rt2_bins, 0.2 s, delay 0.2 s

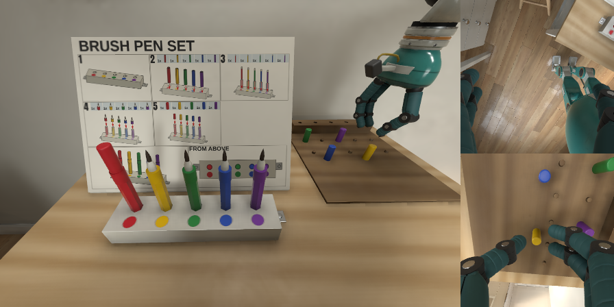R 367 -469 105, 1 0 -100, 97 -23 1, 25, tips 0 -21 145, 12 21 147, -12 20 147. L 313 358 418, 0 -1 -100, 1 -100 1, 126, tips 0 75 145, 12 -74 147, -12 -74 147. Base. Head -24 37. Camera 188 -36 278, 73 -33 -60, -41 -91 0

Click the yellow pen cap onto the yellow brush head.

0 127 127 123 128 128 128 205 128 128 128 128 128 128 128 128 128 128 128 128 128 128 128 0 128 128 128 128 128 128 128 128 128 128 128 128 128 128
